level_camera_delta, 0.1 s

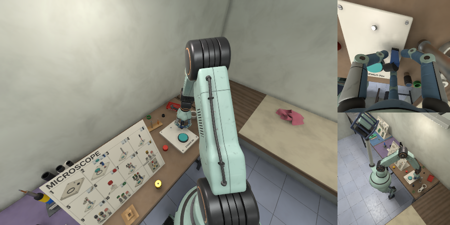R 92 682 549, -3 100 -1, 90 3 44, 31, tips 0 -22 146, 24 13 145, -18 10 146. Base. Camera 1543, 0 72 70, 100 0 0

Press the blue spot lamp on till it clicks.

R500499500500500500514t500492500i503503501m492505500 B500500500
